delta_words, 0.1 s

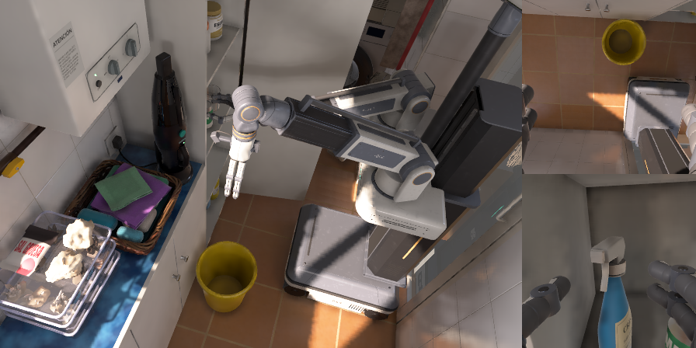R -72 932 1065, -98 2 18, 18 -1 98, 69, tips 0 -44 146, 12 42 146, -12 42 146. L 34 814 669, 0 100 0, 25 0 97, 126, tips 0 75 145, 12 -74 147, -12 -74 147. Camera 1926, 9 77 63, 99 -11 0

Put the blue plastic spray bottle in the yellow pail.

R left 7 up 1 away 2 cw 1 close 4t500503500i500498500m500498500 L right 0 tipaway 0
